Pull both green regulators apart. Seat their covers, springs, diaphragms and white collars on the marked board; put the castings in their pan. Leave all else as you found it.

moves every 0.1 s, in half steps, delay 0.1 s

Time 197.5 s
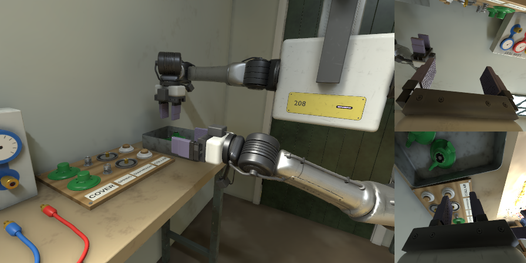C516 R477537421500600500586500449038e482498503 L493539369414500551449500414094e611561335

hold
hold
hold
hold
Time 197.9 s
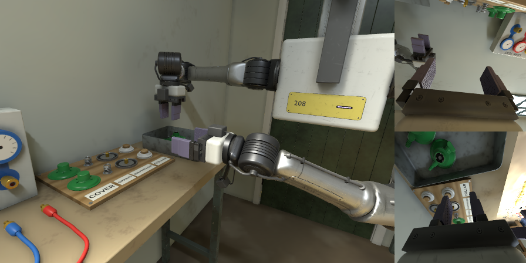C516 R477537421500600500586500449038e482498503 L493539369414500551449500414094e611561335

hold
hold
hold
hold
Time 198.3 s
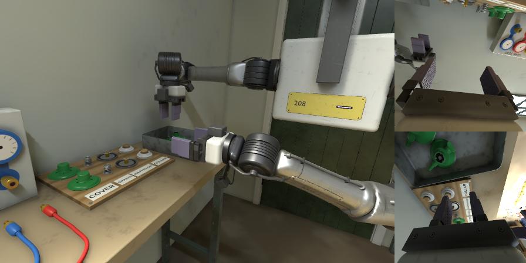C516 R477537421500600500586500449038e482498503 L493539369414500551449500414094e611561335

done
